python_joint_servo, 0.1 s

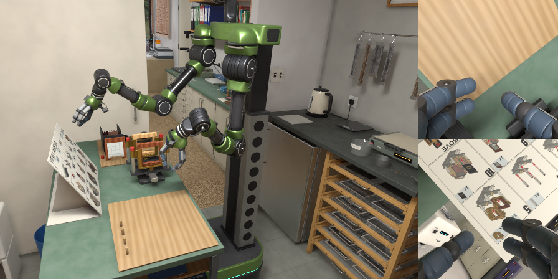R joints -15 42 85 -23 -110 -48, 763 -65 1130, 64 28 -72, 28 79 55, 28, tips 0 -23 146, 12 22 147, -12 22 147. L joints 32 -5 138 46 -99 126, 431 328 1039, 26 1 -97, 74 -64 19, 25, tips 0 22 145, 12 -21 147, -12 -21 147. Torso joints 673. Base. Camera 723 1384 1605, -37 -85 -38, -92 39 4
right.servo_j([-0.260, 0.724, 1.475, -0.399, -1.924, -0.838])
right.gripper.move(0.028)
right.move_thumb(0.000, -0.023, 0.146)
right.move_index(0.012, 0.022, 0.147)
right.move_middle(-0.012, 0.022, 0.147)
left.servo_j([0.564, -0.087, 2.403, 0.796, -1.729, 2.192])
left.gripper.move(0.025)
left.move_thumb(0.000, 0.022, 0.145)
left.move_index(0.012, -0.021, 0.147)
left.move_middle(-0.012, -0.021, 0.147)
torso.move(0.673)
base.move(0.000, 0.000, 0.000)

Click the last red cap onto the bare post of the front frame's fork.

right.servo_j([-0.226, 0.718, 1.395, -0.528, -1.904, -1.186])
left.move_thumb(0.000, 0.021, 0.145)
left.move_index(0.012, -0.020, 0.147)
left.move_middle(-0.012, -0.020, 0.147)
